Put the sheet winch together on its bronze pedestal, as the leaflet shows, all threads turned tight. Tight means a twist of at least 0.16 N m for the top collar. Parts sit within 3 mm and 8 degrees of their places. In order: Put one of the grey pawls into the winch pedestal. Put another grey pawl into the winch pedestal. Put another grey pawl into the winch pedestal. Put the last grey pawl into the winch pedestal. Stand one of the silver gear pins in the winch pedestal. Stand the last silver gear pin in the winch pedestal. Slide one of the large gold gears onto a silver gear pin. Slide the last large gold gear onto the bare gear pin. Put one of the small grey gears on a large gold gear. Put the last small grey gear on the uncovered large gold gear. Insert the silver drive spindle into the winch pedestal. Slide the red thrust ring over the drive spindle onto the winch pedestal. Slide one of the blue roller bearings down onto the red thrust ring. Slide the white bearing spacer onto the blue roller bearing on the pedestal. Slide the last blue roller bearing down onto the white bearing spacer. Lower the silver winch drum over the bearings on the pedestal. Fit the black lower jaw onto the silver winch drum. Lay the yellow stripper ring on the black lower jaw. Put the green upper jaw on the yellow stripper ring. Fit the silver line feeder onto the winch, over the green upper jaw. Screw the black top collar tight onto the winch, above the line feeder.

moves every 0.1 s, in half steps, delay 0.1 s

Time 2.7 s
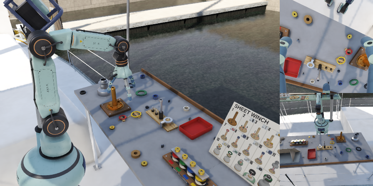C530 R470657530500600500462500592142t500418647i571541647m429541647e393577493

hold
R500504500
R498516499e500516500
R498530499e500534500
R496542498e500546500
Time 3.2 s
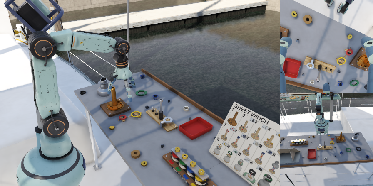C530 R470660530499600499462500592142t500418647i571541647m429541647e393578493

R498546499500500500500e502546501
R502548501e502544501
R504546502e502542501
R502540501e500540500
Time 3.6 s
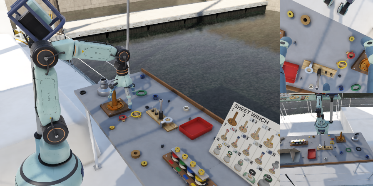C530 R470671530499600499462500592142t500418647i571541647m429541647e393588493

R500536500e498538499
R500538500e498538499
R500538500e500538500
R502540501e500538500
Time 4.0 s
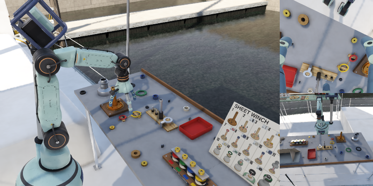C530 R470679530499600499462500592142t500418647i571541647m429541647e393597493

R502540501e500538500
R500540500e500538500
R500538500e498538499
R500530500e496538498
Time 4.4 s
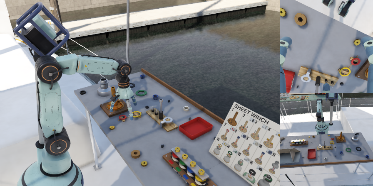C530 R470688530499600499462500592142t500418647i571541647m429541647e394605493

R500520500e496534498
hold
hold
hold
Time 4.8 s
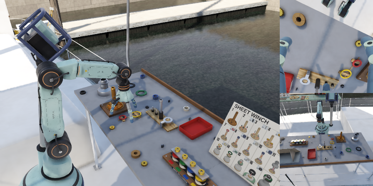C530 R470691530500600499462500592142t500418647i571541647m429541647e393612492

R500504500500500500500
hold
B501500502
R500500500 B505498510
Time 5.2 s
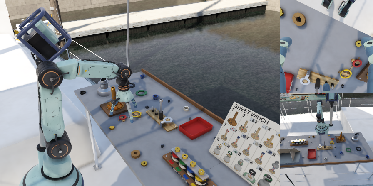C530 R470691530500600499462500592142t500418647i571541647m429541647e393611492

B512495524
B519492539
B526490552
B532488561
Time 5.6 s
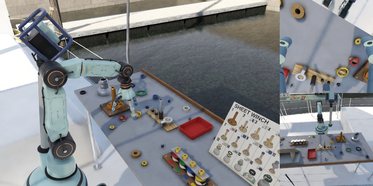C530 R472691535500600499456500590142t500418647i571541647m429541647e398611493

B535487568
B536487570
B536488570
B534488568
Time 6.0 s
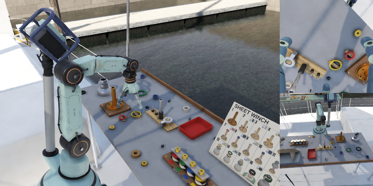C530 R478691554500600499437501577142t500418647i571541647m429541647e414611495

B531489561
B526490553
B520492540
B513495526
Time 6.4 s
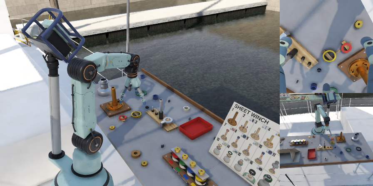C530 R480691569500600499424500565142t500418647i571541647m429541647e427611501

B505498511
hold
hold
hold
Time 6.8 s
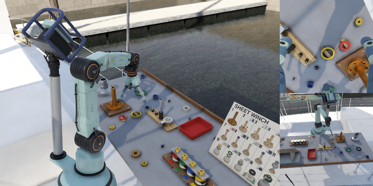C530 R480691572500600499422500563142t500418647i571541647m429541647e430611502

hold
hold
hold
R513502482499512502500t500511500i491495500m509495500
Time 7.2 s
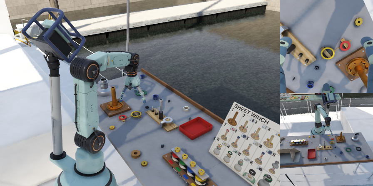C530 R480691572500600499422500563142t500418647i571541647m429541647e430611502

R528504458498526504500t500512500i490494500m510494500
R542504434497538505500t500510499i491495499m509495499
R551504414496550505500t500507499i491495499m509495499
R557504401494556504500t500506500i490494500m510494500
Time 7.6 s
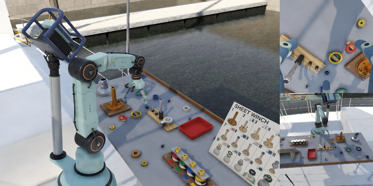C530 R485692563497600499434499575124t500430647i561535647m439535647e428611502

R560500395495556502500t500506500i489494500m511494500
R558498395496556500500t500506500i489494500m511494500
R554496393496556500500t500507500i490494500m510494500
R554494393494556499500t500508500i490494500m510494500
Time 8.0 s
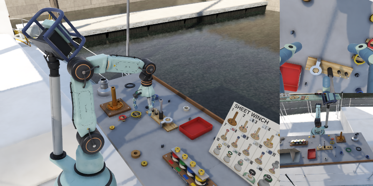C530 R499692538494600499476500597096t500439646i546527647m453527647e425611504

R555494391495556497500t500508500i490494500m510494500
R554494393496554498500t500509500i490494500m510494500
R552492394496554498500t500509500i490494500m510494500
R552490394495554496500t500511500i490494500m510494500
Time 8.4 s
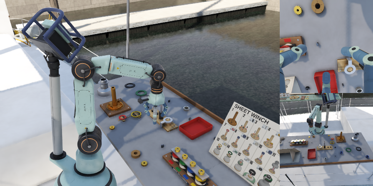C530 R511690514493600500518502598071t500450647i535520647m465520647e428612508

R553490392495554496500t500512500i490494500m510494500
R553492392496554498500t500512500i496498500m505498500
R553492390498554499500t500512500i496498500m504498500
R553494392499554497500t500503500
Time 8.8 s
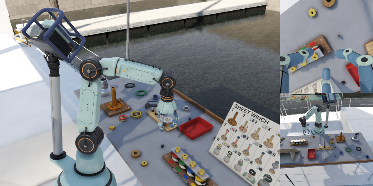C530 R522688491495600501556502583047t500465647i525515647m475515647e438613509

R551498391497554496500t500509497i485491494m514491494
R551506391497554496500t500505500i499500500m501499500
R554512388498556499500t500511497i488493495m512493495
R553520392498556499500t500500501i506504502m494504502
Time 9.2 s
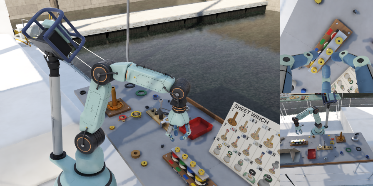C530 R533688466497600502585501553030t500473646i518511645m482510645e453616502

R551528396496554498500m494504502
R547536399497554496500
R547548399499554497500t500499501
R546560407498552499500
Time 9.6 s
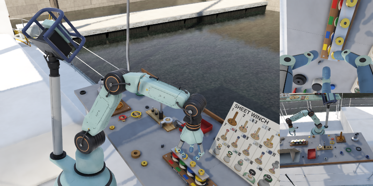C530 R542694446498600502598501519036t500473646i522513646m478513646e468622489

R542570414498550499500
R538582423496546498500
R535590430496542498500
R529586447496534498500
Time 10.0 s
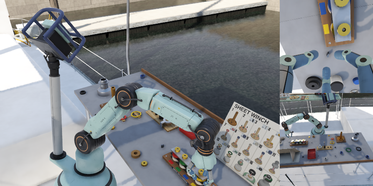C530 R551709427499600502598501481037t500473647i523514646m477514646e481633475

R521580459496528498500
R514562475498518499500
R509542486498510499500
R505522494498506499500
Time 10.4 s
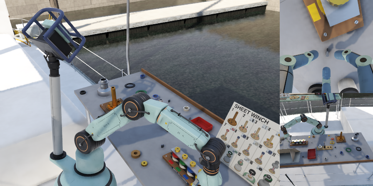C530 R555726417499600501592501461037t500473647i523514646m477514646e488641468

hold
hold
R500512500501502498500t500505500i497498500m504498500
R503524499501506498500
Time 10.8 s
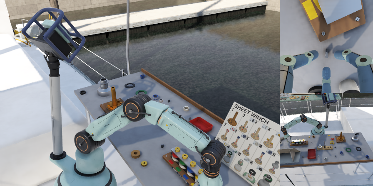C530 R556729416500600500591500458037t500473647i523514646m477514646e488643467

R501526498500506500500t500505500m504498500
R501522498t500504500i497498500m504497500
R500512500i497498500m503498500
Rt500503499i497498499m503498499
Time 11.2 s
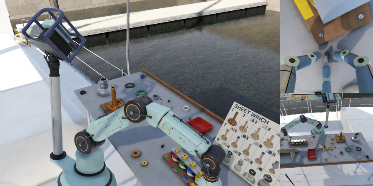C530 R556734416500600500590500455026t500480647i519511646m482511647e490644466

Rt500510496i488493495m512493494
Rt500499500i499499500m500500501
Rt500502502i499499502m501499502
R501500498500496500500t500500502i501500503m500500503
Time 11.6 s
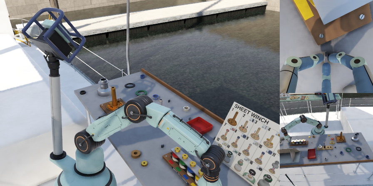C530 R556734416500600500590500456015t500484645i513508644m487507645e490644466

R501502498500494500500t500504500i498499501m503498500
Rt500505500i496498500m505497500
Rt500505500i496498500m505497500
Rt500505500i496498500m504498500
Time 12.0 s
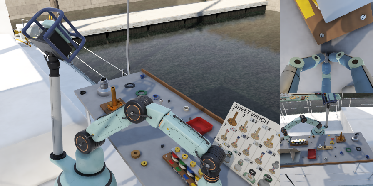C530 R556734416500600500591500458009t500488647i512507647m490506647e490644466

Rt500501500i498499500
Rt500503498i496497497m505497497
Rt500506496i492495494m509495494
Rt500507496i492495495
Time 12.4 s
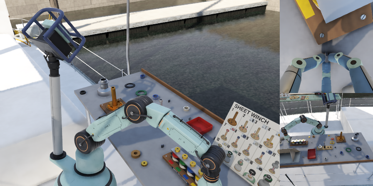C530 R556734416500600500591500458005t500490647i510506646m492505647e490644466

hold
Rm507496496
hold
R498496499
R496476498
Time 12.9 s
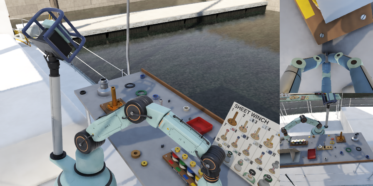C530 R556734416500600500591500458004t500490646i510506646m492505646e490644466

R491454500497500501500
R474430508
R456416519497498501500
R441418541
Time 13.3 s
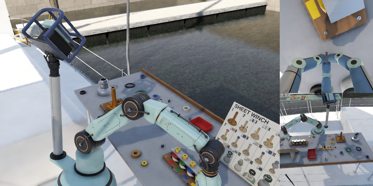C530 R553725416500600499591500458004t500490646i510506646m492505646e486640468

R436434567497500501500
R435452587496502503500
R438466599
R443478604498500504500
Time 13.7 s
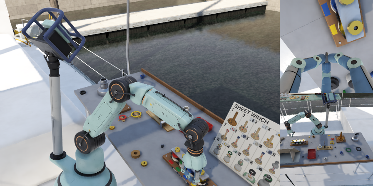C530 R540710429500600496591498458004t500490646i510506646m492505646e472625482

R444486606498500504500
R447492610500502504500
R449496609500502504500
R450500611498502504500
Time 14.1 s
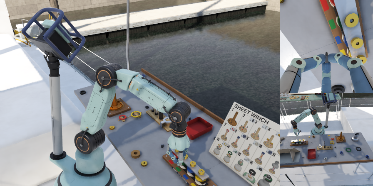C530 R528706452498600495591499458004t500490646i510506646m492505646e457617498

R451502610
R453504610501502503500
R454506613500502504500
R454508613
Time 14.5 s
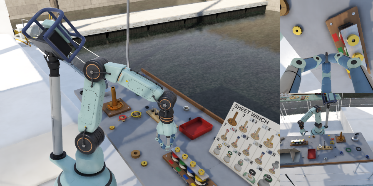C530 R519706473497600493590500457004t500490646i510506646m492505646e442613507

R454510613501500503500
R456510612501502503500
R459512611501502503500
R459512611501502503500
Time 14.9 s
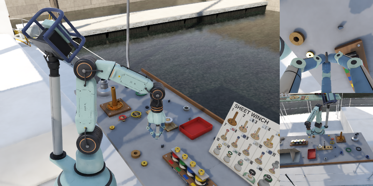C530 R507708501495599491590501456004t500490646i510506646m492505646e430612509

R456512614501502503500m506495496
R456510612501502503500
R456510612500502504500
R457512615
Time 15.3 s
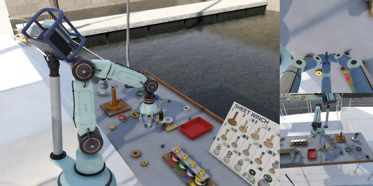C530 R498711525494599490589501455004t500490646i510506646m492504646e427611506

R457512617502502505500
R456510612502502505500
R456510614
R456512614500502504500
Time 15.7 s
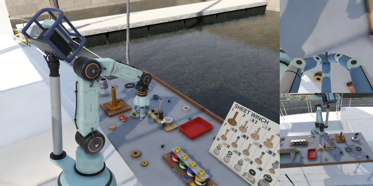C530 R489713550491599489589503454004t500490646i510506646m492504646e433612507

R455510616502502505500
R455510616502502505500
R456510612501502507500
R456510614501502507500
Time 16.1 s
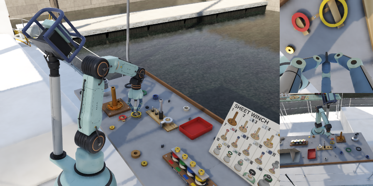C530 R479715574488599489588505453004t500490646i510506646m492504646e440615517

R453508615501504507500
R451508614501504507500
R452508612503502508500
R457506601503502508500
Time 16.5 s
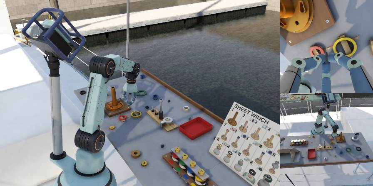C530 R469717598484598488587509451004t500490646i510506646m492504646e445621532

R464504587503504508500
R472504564503502508500
R480502543i494495497
R491500520501502503500
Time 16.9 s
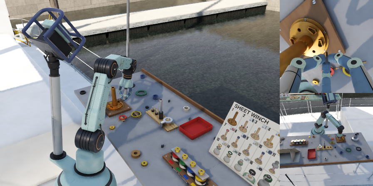C530 R461718617478597490586514450004t500490646i510506646m492504646e447629545

R497500505
R500500500502500501500
hold
hold
